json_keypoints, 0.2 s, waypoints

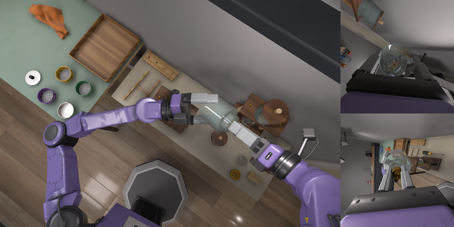R 539 -58 1278, 30 81 -51, 23 -58 -78, 23. L 568 14 1232, 41 -88 23, 37 39 84, 83. Base. Camera 428 89 1794, 13 6 -99, 45 -89 0
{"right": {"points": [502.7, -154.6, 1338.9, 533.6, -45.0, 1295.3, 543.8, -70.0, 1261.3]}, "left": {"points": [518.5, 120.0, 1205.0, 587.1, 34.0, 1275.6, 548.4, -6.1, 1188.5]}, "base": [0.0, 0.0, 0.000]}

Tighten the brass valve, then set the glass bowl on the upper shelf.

{"right": {"points": [502.9, -152.6, 1341.2, 536.6, -50.0, 1287.9, 541.0, -61.5, 1272.2]}, "left": {"points": [518.7, 120.4, 1204.9, 585.2, 32.9, 1272.0, 550.5, -3.9, 1193.6]}, "base": [-0.1, 0.0, 0.000]}
